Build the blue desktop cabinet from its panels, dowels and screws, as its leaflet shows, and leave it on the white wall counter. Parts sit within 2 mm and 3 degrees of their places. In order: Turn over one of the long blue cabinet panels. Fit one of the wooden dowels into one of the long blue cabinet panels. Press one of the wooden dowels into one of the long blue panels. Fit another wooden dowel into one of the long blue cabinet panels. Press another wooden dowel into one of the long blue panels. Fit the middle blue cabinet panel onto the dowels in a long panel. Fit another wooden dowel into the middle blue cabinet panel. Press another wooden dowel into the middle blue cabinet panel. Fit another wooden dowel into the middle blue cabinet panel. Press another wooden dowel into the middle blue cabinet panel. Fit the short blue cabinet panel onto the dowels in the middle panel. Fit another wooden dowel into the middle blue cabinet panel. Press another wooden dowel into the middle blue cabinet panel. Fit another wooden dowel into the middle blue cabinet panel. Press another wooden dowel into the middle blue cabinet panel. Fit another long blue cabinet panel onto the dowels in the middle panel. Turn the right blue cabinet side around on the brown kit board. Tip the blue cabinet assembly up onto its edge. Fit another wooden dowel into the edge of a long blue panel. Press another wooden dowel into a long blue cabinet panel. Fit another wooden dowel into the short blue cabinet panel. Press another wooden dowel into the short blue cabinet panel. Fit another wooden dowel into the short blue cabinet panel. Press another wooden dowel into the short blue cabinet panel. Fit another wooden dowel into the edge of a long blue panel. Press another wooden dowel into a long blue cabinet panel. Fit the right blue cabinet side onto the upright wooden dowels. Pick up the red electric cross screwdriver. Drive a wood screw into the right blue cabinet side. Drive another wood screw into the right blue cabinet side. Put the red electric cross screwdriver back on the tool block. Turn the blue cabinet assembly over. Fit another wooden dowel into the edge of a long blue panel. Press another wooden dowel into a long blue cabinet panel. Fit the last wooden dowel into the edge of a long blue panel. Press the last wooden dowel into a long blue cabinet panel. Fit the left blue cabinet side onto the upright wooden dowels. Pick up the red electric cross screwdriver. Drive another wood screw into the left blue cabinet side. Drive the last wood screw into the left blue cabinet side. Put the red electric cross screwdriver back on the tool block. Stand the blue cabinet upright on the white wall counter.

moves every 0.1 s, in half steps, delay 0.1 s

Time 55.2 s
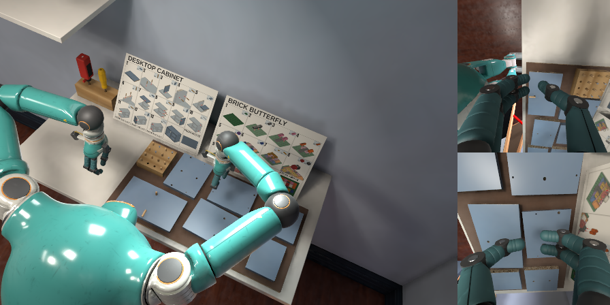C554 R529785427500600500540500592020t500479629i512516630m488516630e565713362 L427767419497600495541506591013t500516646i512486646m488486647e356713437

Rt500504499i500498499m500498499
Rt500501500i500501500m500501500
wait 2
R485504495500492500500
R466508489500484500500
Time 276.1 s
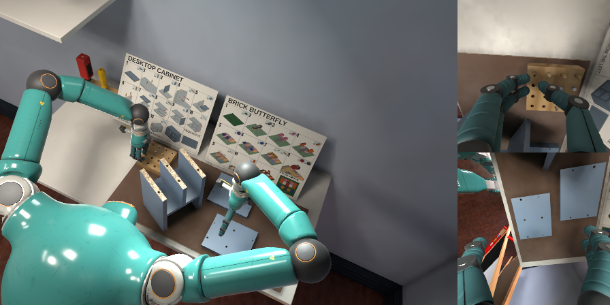C554 R541769385499600499546501589126t500414639i512585640m488585640e570688320 L454800457500600500540500592013t500516645i512486647m488486646e393701443

R536604480501492498500 L501506498
R530588484500492500500e519542500
R525570487500494500500
R518550491
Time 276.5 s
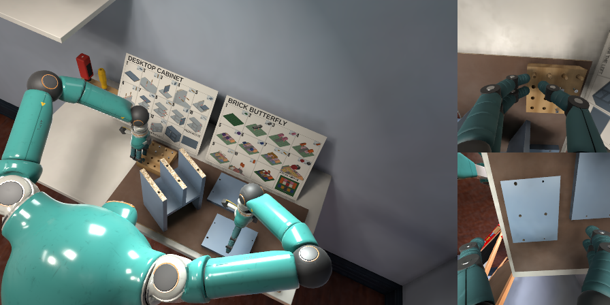C554 R548790381500600499541501591126t500413638i512586639m488586639e574697320 L455801457500600500540500592013t500516645i512486647m488486646e393702443

R510534495
R505518497500498500500
hold
hold
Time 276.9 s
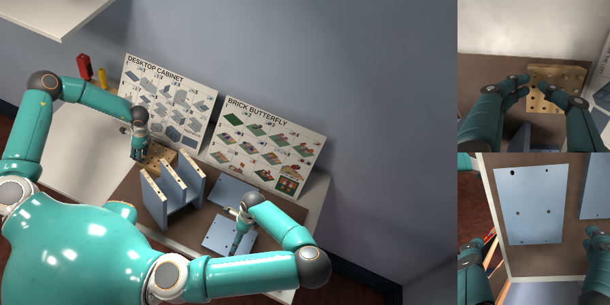C554 R550797380500600499539501592126t500413638i512586639m488586639e575700320 L454801457500600500540500592013t500516645i512486647m488486646e393702443

R500498500
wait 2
L501508503
L501516503
L501520503
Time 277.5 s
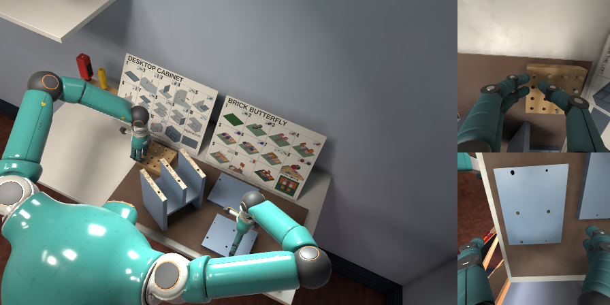C554 R550797380500600499539501592126t500413638i512586639m488586639e575700320 L455802457500600500540500592013t500516645i512486647m488486646e393702443

L501522503
L501520503
L499514502
L500508500
